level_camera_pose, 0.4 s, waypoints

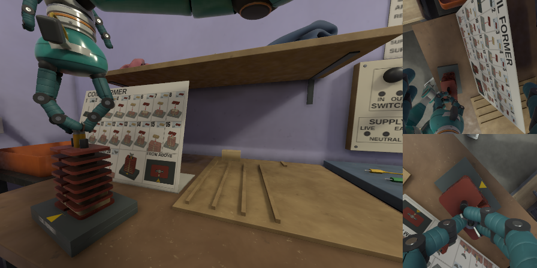R -216 5 237, -1 100 -3, -88 -2 -48, 3, tips 0 -12 144, 12 1 143, -12 15 148. L -319 -219 361, 4 99 15, 59 -14 79, 126, tips 0 75 145, 12 -74 147, -12 -74 147. Base. Head -3 6. Camera 182, 0 10 100, 100 0 0
R446501309499600497412498452003t500500500i500500500m500500500 L420445340504599515559486579126t500500500i500500500m500500500 B500500500 E500500

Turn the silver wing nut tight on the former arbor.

R446502310499600497412498453012t500495500i500505500m500505500 E500501
